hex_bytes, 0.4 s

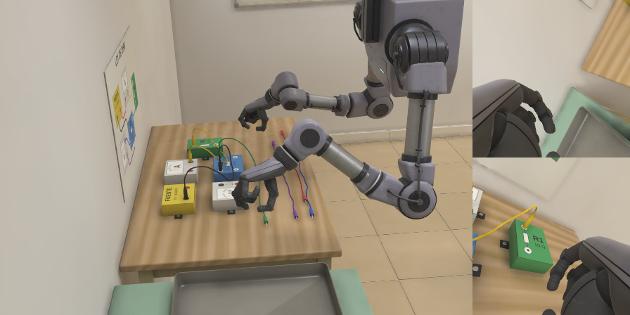R 13 821 1982, -12 99 6, -86 -14 49, 10, tips 15 29 109, 22 64 110, 5 43 74, -11 40 66, -27 38 59. L -4 712 1217, -19 90 -38, 97 12 -21, 10, tips 15 -29 108, 22 -64 109, 5 -44 74, -11 -40 66, -27 -38 59. Base. Camera 918, -2 42 91, 100 6 0

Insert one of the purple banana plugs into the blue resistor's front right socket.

49D6888967153E0564E49800800800800800800800800800800800800800800800800800800800800800E38800800800800800800800800800800800800800800800800800800
